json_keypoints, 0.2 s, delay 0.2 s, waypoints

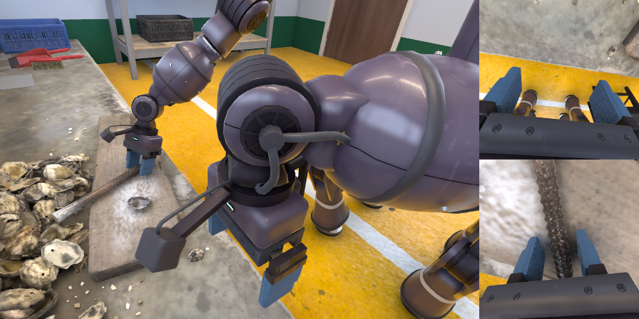R 684 -472 52, 32 14 -94, 39 -92 0, 45. L 687 40 261, -1 0 -100, 0 -100 0, 94. Camera 814 186 517, -49 -67 -56, -83 56 6
{"right": {"points": [645.6, -489.0, 164.5, 671.0, -442.2, 52.1, 696.5, -502.4, 51.8]}, "left": {"points": [687.8, 40.2, 380.6, 687.0, -17.0, 260.7, 687.1, 97.0, 260.5]}}

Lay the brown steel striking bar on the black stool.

{"right": {"points": [646.0, -490.2, 164.9, 679.2, -461.9, 52.4, 689.2, -485.3, 52.3]}, "left": {"points": [687.1, 40.2, 380.3, 687.1, -16.8, 260.2, 687.1, 97.2, 260.3]}}
